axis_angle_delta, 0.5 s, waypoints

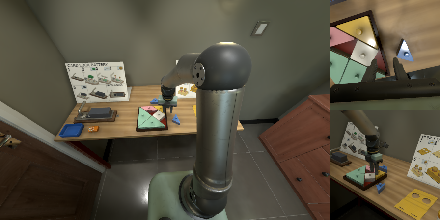R 481 101 96, 0 0 -100, -17 -99 0, 36. Camera 10 146 650, 66 -4 -75, -6 -100 0

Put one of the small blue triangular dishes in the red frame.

position: -1.6 -6.1 -1.5; rotation: 0.01 0.01 -1.00 14.4
